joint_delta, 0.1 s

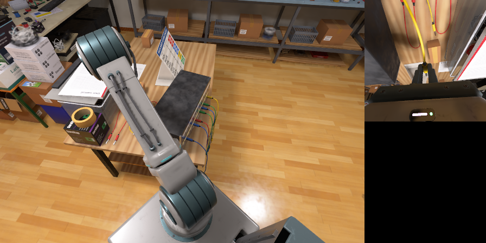R joints 5 47 -11 86 -27 26 66, 696 -220 988, 30 -41 -86, 82 57 1, 12. Torso joints 611. Base. Head -44 52. Camera -22 98 1616, 44 -43 -79, -70 -72 0

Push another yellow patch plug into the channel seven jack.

R500500500500500500500488 B500500500
